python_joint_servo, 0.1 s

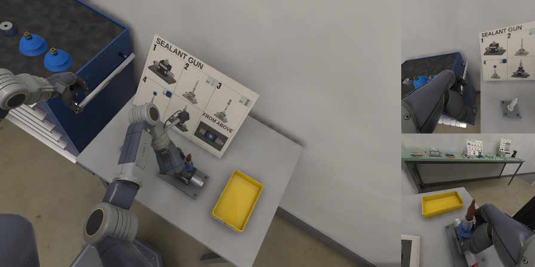R joints -60 57 56 44 -83 -111 161, 474 -35 117, 34 -32 -88, -69 -72 0, 25, tips 15 19 124, 16 73 125, 6 44 71, -10 40 64, -21 39 57. L joints 93 51 -78 121 48 -78 46, 435 324 237, 15 -31 -94, -91 -42 0, 28, tips 15 -17 124, 16 -77 125, 6 -43 74, -10 -40 66, -21 -39 59. Torso joints 711. Base. Camera 174 -118 959, 45 11 -88, 50 -85 15
right.servo_j([-1.043, 0.998, 0.983, 0.770, -1.441, -1.945, 2.815])
right.gripper.move(0.025)
right.move_thumb(0.015, 0.019, 0.124)
right.move_index(0.016, 0.073, 0.125)
right.move_middle(0.006, 0.044, 0.071)
right.move_ring(-0.010, 0.040, 0.064)
right.move_little(-0.021, 0.039, 0.057)
left.servo_j([1.628, 0.884, -1.359, 2.117, 0.834, -1.355, 0.798])
left.gripper.move(0.028)
left.move_thumb(0.015, -0.017, 0.124)
left.move_index(0.016, -0.077, 0.125)
left.move_middle(0.006, -0.043, 0.074)
left.move_ring(-0.010, -0.040, 0.066)
left.move_little(-0.021, -0.039, 0.059)
torso.move(0.711)
base.move(0.000, 0.000, 0.000)

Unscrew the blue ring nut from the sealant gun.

right.servo_j([-1.205, 0.838, 0.927, 1.053, -1.409, -1.829, 2.484])
right.gripper.move(0.010)
right.move_thumb(0.019, 0.052, 0.114)
right.move_index(0.020, 0.043, 0.115)
right.move_middle(0.006, 0.044, 0.069)
right.move_ring(-0.010, 0.040, 0.061)
right.move_little(-0.021, 0.039, 0.056)
left.servo_j([1.629, 0.883, -1.359, 2.119, 0.833, -1.356, 0.799])
left.move_middle(0.006, -0.044, 0.074)
